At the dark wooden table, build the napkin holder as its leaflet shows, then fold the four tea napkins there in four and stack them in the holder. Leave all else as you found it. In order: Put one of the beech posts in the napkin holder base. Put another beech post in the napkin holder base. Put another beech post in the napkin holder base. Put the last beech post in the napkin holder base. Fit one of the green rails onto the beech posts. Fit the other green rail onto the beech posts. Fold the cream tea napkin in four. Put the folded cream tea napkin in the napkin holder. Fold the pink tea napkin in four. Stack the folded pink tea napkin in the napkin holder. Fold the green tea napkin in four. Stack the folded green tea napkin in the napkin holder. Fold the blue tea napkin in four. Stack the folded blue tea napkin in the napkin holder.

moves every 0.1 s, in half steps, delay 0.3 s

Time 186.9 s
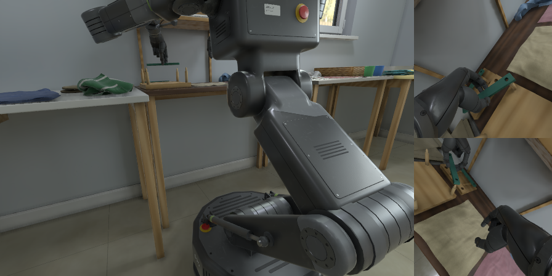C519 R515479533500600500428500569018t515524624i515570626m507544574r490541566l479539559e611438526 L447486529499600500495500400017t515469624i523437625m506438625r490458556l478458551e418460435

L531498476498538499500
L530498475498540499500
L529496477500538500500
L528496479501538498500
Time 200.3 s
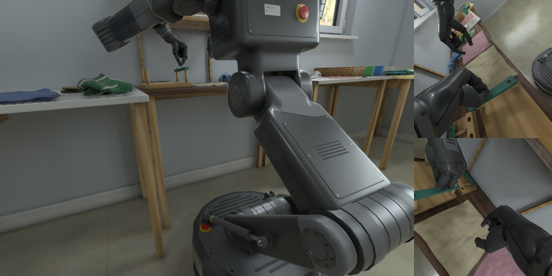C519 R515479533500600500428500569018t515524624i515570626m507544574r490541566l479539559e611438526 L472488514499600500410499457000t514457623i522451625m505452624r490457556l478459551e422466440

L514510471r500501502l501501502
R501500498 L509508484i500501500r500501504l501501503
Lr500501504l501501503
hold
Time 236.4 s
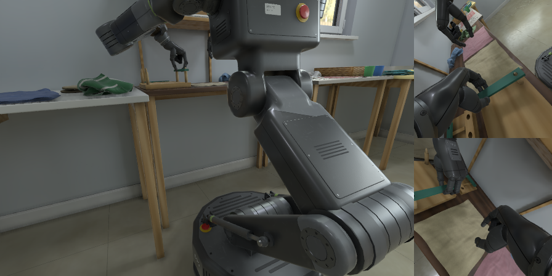C519 R515479533500600500428500569018t515524624i515570626m507544574r490541566l479539559e611438526 L468495520500600501410500456016t515469624i524438625m506438625r490457556l478458551e424469442

L501500498t499500500i500501500m500501500
L501498498t500501500i500499500m500499500
L499496497t500501500i500498500m500498500
Lt500501500i500498500m500498500
Lt500502500i500497500m500497500
Lt500507500i500493500m500493500r500502503l501501503
Lt500506500r500501503
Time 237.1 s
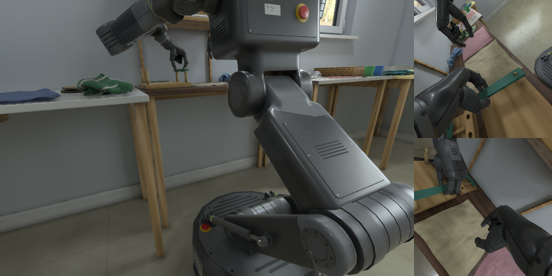C519 R515480533500600500428500569018t515524624i515570626m507544574r490541566l479539559e611439526 L468495520500600500410500456021t515471624i525436625m506435625r490457556l478458551e424469442

Li499496500m500496500r500502507l501502506
Lr500501505l500501503
Lr500500504
L501488498r500500502l500500502
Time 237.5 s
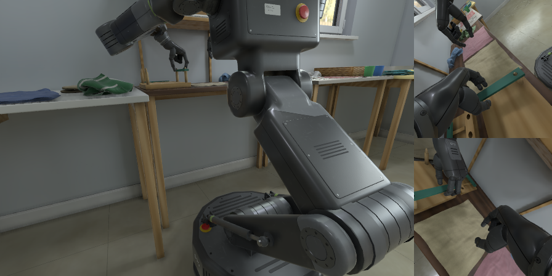C519 R515479533500600500428500569018t515524624i515570626m507544574r490541566l479539559e612438526 L468495520500600500410500456034t515477624i524429625m506429626r490458559l478460553e424469442

L500470500r500500502
L495458502500496500500
L484462505500484500500r500501501l501500502
L476472507500472500500r500501501
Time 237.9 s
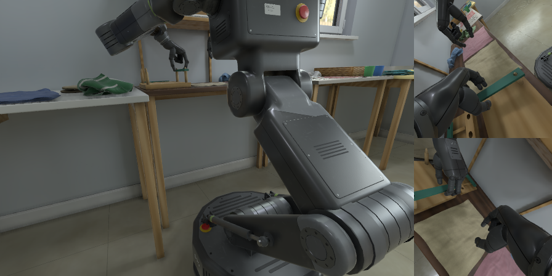C519 R515479533500600500428500569018t515524624i515570626m507544574r490541566l479539559e612438526 L468494520500600500410500456035t515478624i524429625m506428626r490459564l478461557e424469442

L471484507500464500500
L468490508500462500500
L466492509500460500500
L466492509500462500500
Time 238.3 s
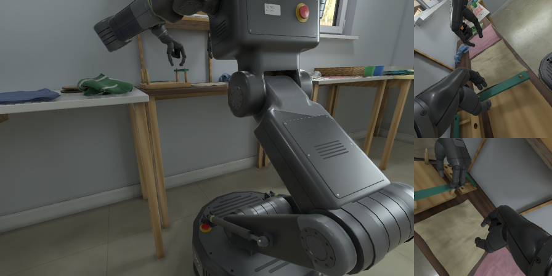C519 R515479533500600500428500569018t515524624i515570626m507544574r490541566l479539559e612438526 L465487521500600500416500446035t515478624i524428625m506428626r490460566l479461559e423466442

L466492511502462501500
L466494511502462501500
L466498513500460500500
L467502514500460500500e494490490
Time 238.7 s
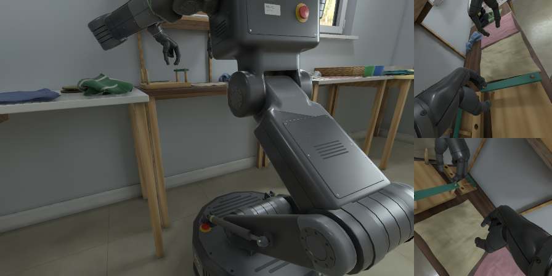C519 R515479533500600500428500569018t515524624i515570626m507544574r490541566l479539559e612438526 L458486523500600500432500427035t515478624i524428625m506428626r490460566l479461559e421465438

L470504518500460500500
R501498498 L472504519502462501500
L472508521500462500500
L472510521500462500500
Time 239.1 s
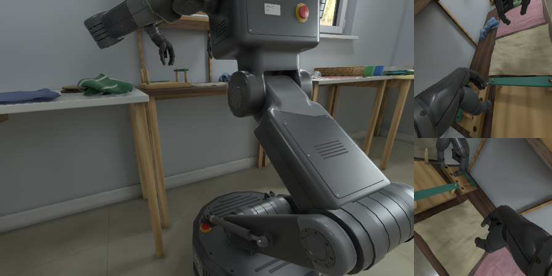C519 R515479533500600500428500569018t515524624i515570626m507544574r490541566l479539559e612438526 L452486526500600500453500412035t515478624i524428625m506428626r490460566l479461559e419464435

L471510523500460500500
L471510523502460501500
L471510523501460503500
L471510523499462502500
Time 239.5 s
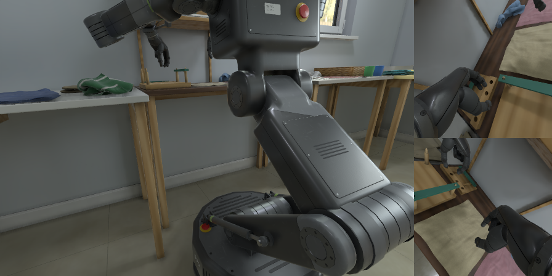C519 R515479533500600500428500569018t515524624i515570626m507544574r490541566l479539559e611438526 L446488530501600500477500403035t515478624i524428625m506428626r490460566l479461559e419463435

L474510522500462500500
L473512524500462500500
L473514529502462501500
L471518541499464502500
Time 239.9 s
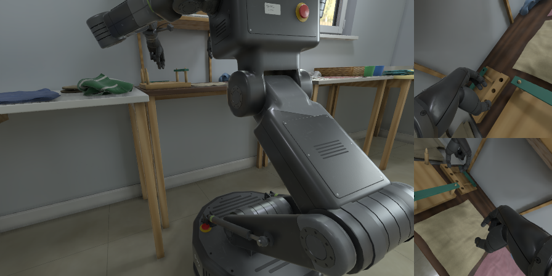C519 R515479533500600500428500569018t515524624i515570626m507544574r490541566l479539559e611438526 L440491535500600500503500400035t515478624i524428625m506428626r490460566l479461559e420463437

L465524561500464500500
L464528569500470500500e538494560
L471524562502476501500
L482514541501486503500
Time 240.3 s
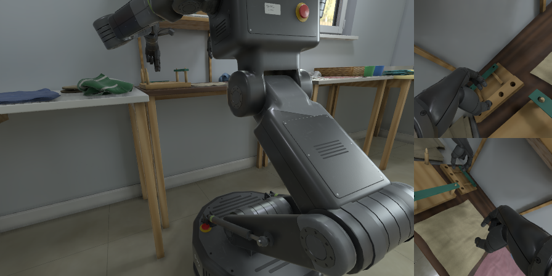C519 R515479533500600500428500569018t515524624i515570626m507544574r490541566l479539559e611438526 L434494541500600500527500404035t515478624i524429625m506428626r490460566l479461559e423464442

hold
hold
hold
hold
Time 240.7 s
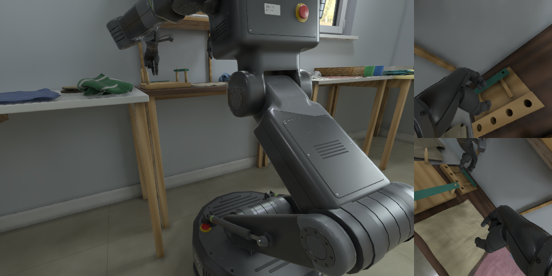C519 R515480533500600500428500569018t515524624i515570626m507544574r490541566l479539559e611438526 L429499552500600500541499409035t515478624i524428625m506428626r490460566l479461559e430463451

L496502507
L493504517
L489508528500498500500
L486512534
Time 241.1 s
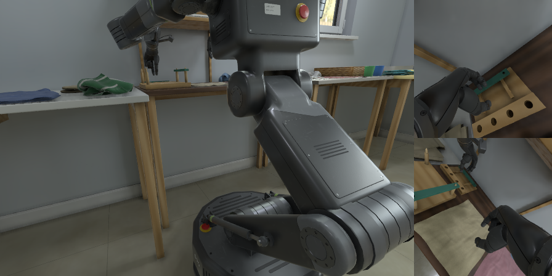C519 R515479533500600500428500569018t515524624i515570626m507544574r490541566l479539559e612438526 L429498552500600500541500409035t515478624i524428625m506428626r490460566l479461559e430463452

L483516536
L484520534502500501500
L488526526
L494534515
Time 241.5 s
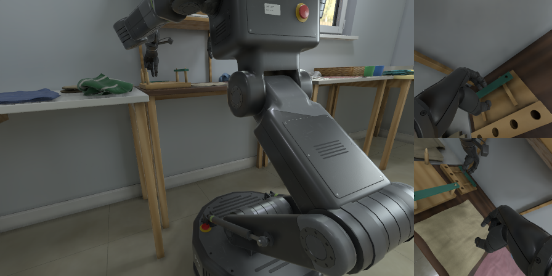C519 R515479533500600500428500569018t515524624i515570626m507544574r490541566l479539559e612438526 L427501558500600499541499409035t515478624i524428625m506428626r490460566l479461559e434463456

L497534505
L499526502
L501514498
hold
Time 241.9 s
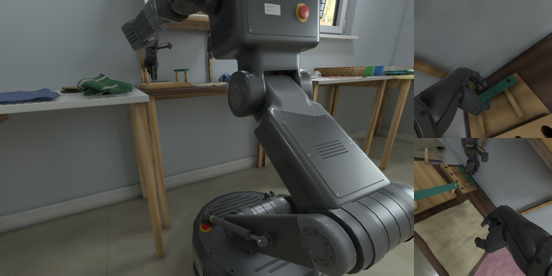C519 R515479533500600500428500569018t515524624i515570626m507544574r490541566l479539559e611438526 L425507563500600500541500409035t515478624i524428625m506428626r490460566l479461559e439463461

hold
hold
Lt500498500i500502500m500503500
Lt500495500i500504500m500505500
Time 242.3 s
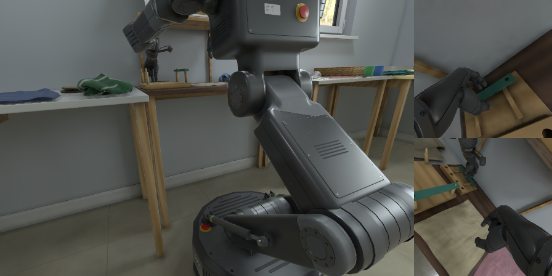C519 R515479533500600500428500569018t515524624i515570626m507544574r490541566l479539559e612438526 L424510563500600500541500409035t515478624i524428625m506428626r490460566l479461559e440465461

Lm500505500
Lt500496500i500504500m500506500
Lt500496500i500504500m500506500
Li500504500m500506499
Lt500496500i500504500m500503499
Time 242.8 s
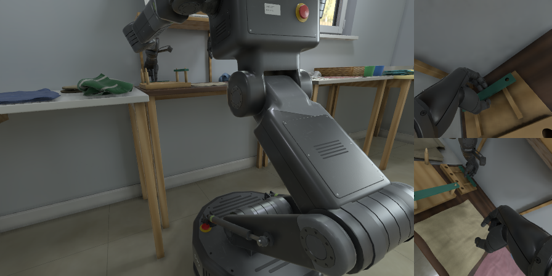C519 R515479533500600500428500569018t515524624i515570626m507544574r490541566l479539559e612438526 L424510563500600500541500409026t515474624i524432625m506433626r490460566l479461559e440465461

Lt500501500i500504500m500500499
Li500504500
Lt501492498i500502499m500504499r500500499
Lt502483495i499504498m500508497r500500497l500500498
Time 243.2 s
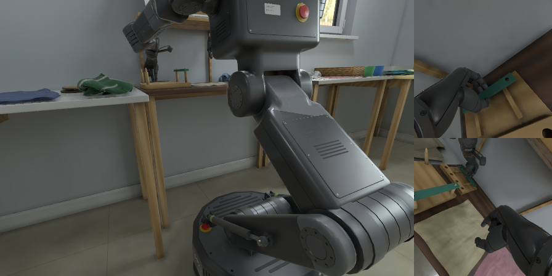C519 R515479533500600500428500569018t515524624i515570626m507544574r490541566l479539559e612438526 L424510563500600500541500409020t515472625i524437625m506437626r490460566l479461559e440465461

Lt502477493i499507497m500510496
Lt502480494r500500497l501500497
Li499509497m499510496r500500497
Lr500500497l501500498
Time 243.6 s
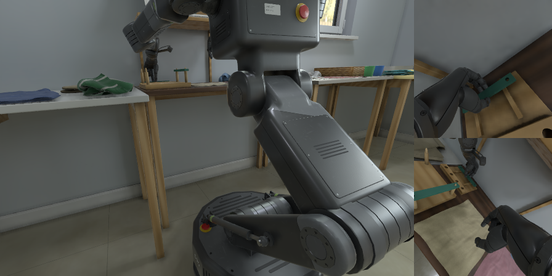C519 R515479533500600500428500569018t515524624i515570626m507544574r490541566l479539559e612438526 L424510563500600500541500409018t515470624i524437625m507438625r490460564l479461558e440465461

Lr500500497l500500498
hold
Lr500499497l500500498
L501492498
L501482498l500499498
L502468496
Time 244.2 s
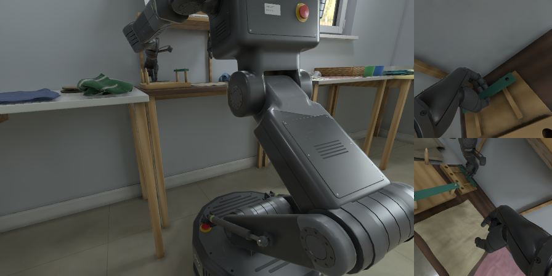C519 R515479533500600500428500569018t515524624i515570626m507544574r490541566l479539559e612438526 L424510563500600500541500409017t515470624i524438625m506438625r491460559l479461554e440465461

L503454490t501481494r499499499
L507450479
L514456466r499499499l500499499
L517468457
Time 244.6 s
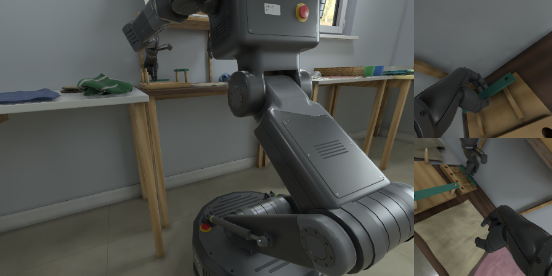C519 R515479533500600500428500569018t515524624i515570626m507544574r490541566l479539559e612438526 L425506563500600500541500409017t515470624i524438625m506438625r491459557l479460552e439464461

L520474451e464500462
L519476449r500498499e464498462
L521478450
L521476450
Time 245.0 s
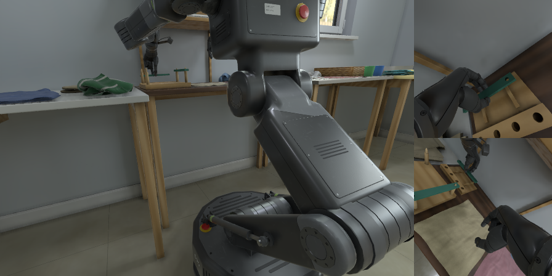C519 R515479533500600500428500569018t515524624i515570626m507544574r490541566l479539559e612438526 L427499557500600500541501409017t515470624i524438625m506438625r490458556l478459551e434463457

L520474451498504499500
L519470453498508499500
L516468454498514499500
L515466456500518500500
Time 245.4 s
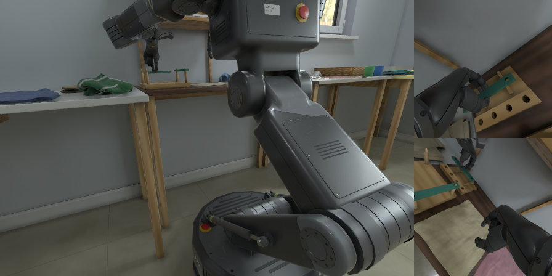C519 R515479533500600500428500569018t515524624i515570626m507544574r490541566l479539559e612438526 L431495547499600501541501409017t515470624i524438625m506438625r490457556l478459551e428463449

L513464455500520500500
L513464455500520500500
L509466455498518499500
L507474458498520499500
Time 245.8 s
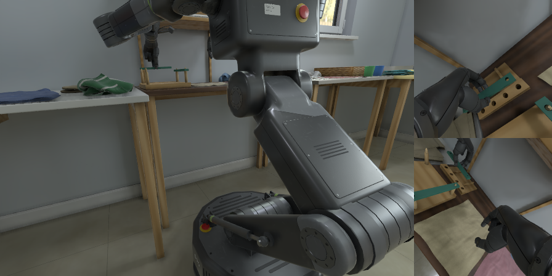C519 R515479533500600500428500569018t515524624i515570626m507544574r490541566l479539559e612438526 L434489539499600500533501405017t515470624i524438625m506438625r490457556l478459551e423462443

L503480465501524498500
L502488471501528498500
L500490475500530500500e488494475
L499492477500528500500
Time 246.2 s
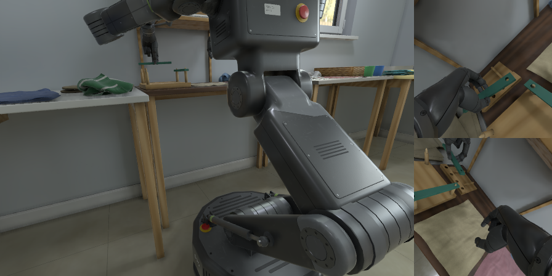C519 R515479533500600500428500569018t515524624i515570626m507544574r490541566l479539559e611438526 L435484531500600500520500402017t515470624i524438625m506438625r490457556l478459551e419461436

L498492474500528500500
L498494474500528500500
L496494473500528500500
L496494473500528500500
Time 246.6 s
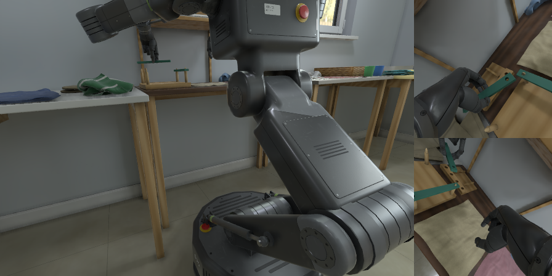C519 R515479533500600500428500569018t515524624i515570626m507544574r490541566l479539559e611438526 L435483526500600500501500400017t515470624i524438625m506438625r490457556l478459551e417460431

L496492473498528499500
R496498498 L497494471498528499500
R486498497 L497494471500528500500
R472496494 L496494473500528500500
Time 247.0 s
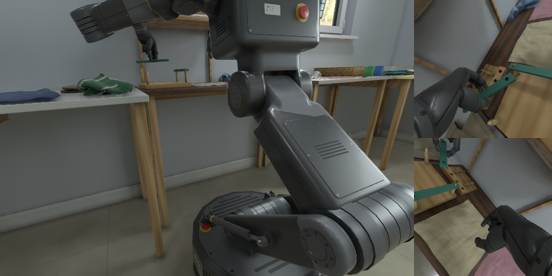C519 R515479533500600500428500569018t515524624i515570626m507544574r490541566l479539559e611438526 L434482522500600501483501401017t515470624i524438625m506438625r490457556l478459551e415460426

R459496491500498500500 L496492473500528500500
R450496491 L496494473500528500500m499511495
R446496491500498500500 L498496474500528500500
R447496489500498500500 L499496477500528500500
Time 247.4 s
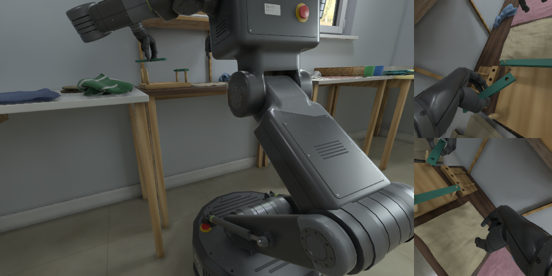C519 R511479533500600500428500569018t515524624i515570626m507544574r490541566l479539559e609438527 L433481517500600500465500406017t515470624i524438625m506438625r490457556l478459551e414461423

R447494489 L499496477500528500500
R448496490 L498496474500528500500
R447496492502498501500 L497498469500528500500
R447496492 L498498467498528499500
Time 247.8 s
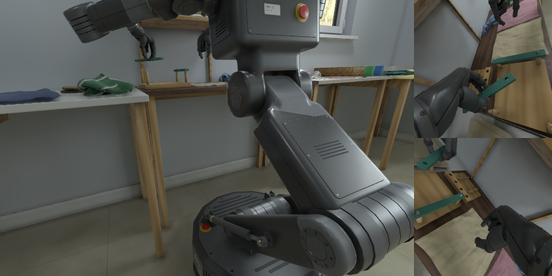C519 R501479531500600500427500568018t515524624i515570626m507544574r490541566l479539559e598437528 L432481512500600500448500414017t515470624i524438625m506438625r490457556l478459551e414461421

R448496490 L498500467498528499500
R448494490499498502500 L499500468500528500500
R448496490 L497502469500528500500e497496489
R448494490500498500500 L498502470500528500500
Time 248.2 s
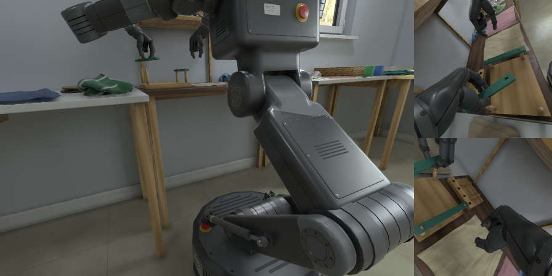C519 R490479529500600500426500567018t515524624i515570626m507544574r490541566l479539559e588437527 L431481506500600500433500425017t515470624i524438625m506438625r490457556l478459551e413461419

R447496489500498500500 L498502470500528500500
R447494492 L498502470500528500500
R447496492501498503500 L498502470500528500500
R455496491502498501500 L499502472500524500500
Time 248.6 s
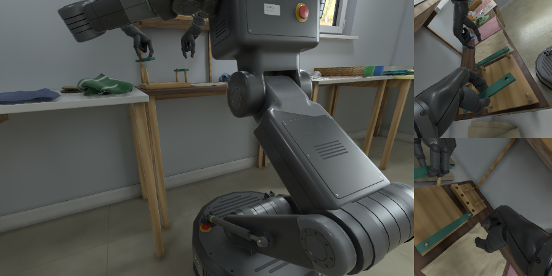C519 R480478527501600500425501567018t515524624i515570626m507544574r490541566l479539559e578436526 L431482501501600500421501439017t515470624i524438625m506438625r490457556l478459551e413461417

R464496492 L501502478499520502500
R478496495 L500500484499514502500
hold
R500498500
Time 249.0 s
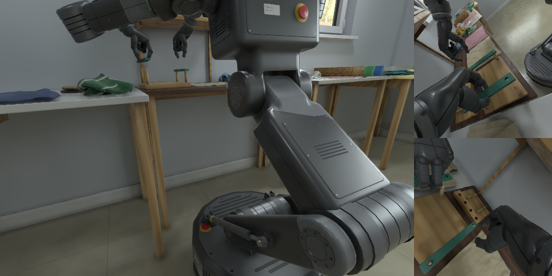C519 R470478526500600500425500566018t515524624i515570626m507544574r490541566l479539559e568436523 L430483495501600500411501454017t515470624i524438625m506438625r490457556l478459551e413461416

hold
R503498499
hold
hold
hold
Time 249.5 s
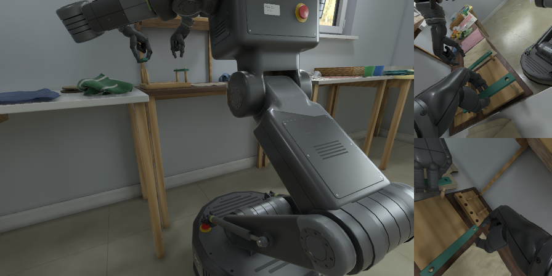C519 R467478526500600500425500566018t515524624i515570626m507544574r490541566l479539559e565436522 L430483494500600500409500458017t515470624i524438625m506438625r490457556l478459551e413461416

L504498500
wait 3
L503500499
L503504499
L503512499500502500500
L504516497
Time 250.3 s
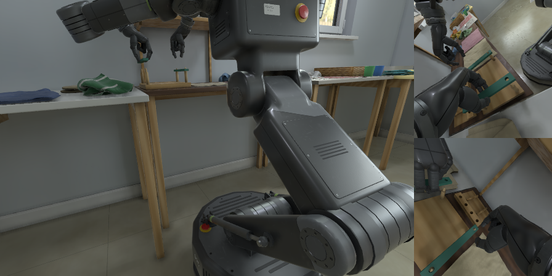C519 R467478526500600500424500566018t515524624i515570626m507544574r490541566l479539559e565436522 L430483494500600500409500458017t515470624i524438625m506438625r490457556l478459551e413461416

L504520497500504500500
L503520499
L503516499500504500500
L503510499
